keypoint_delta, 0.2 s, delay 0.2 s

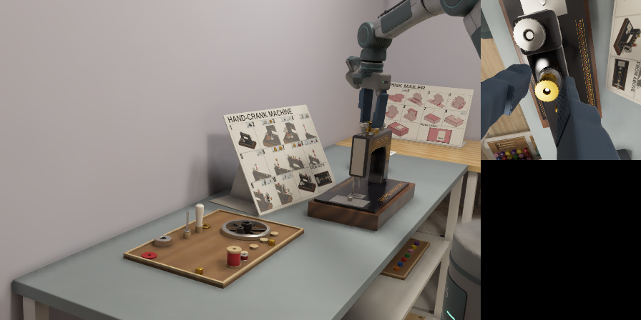R 378 263 1674, 0 100 -1, -52 0 86, 34. Base. Camera 521, 1 23 97, 100 -5 0

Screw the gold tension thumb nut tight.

R493501488526500541474499456 B500500500
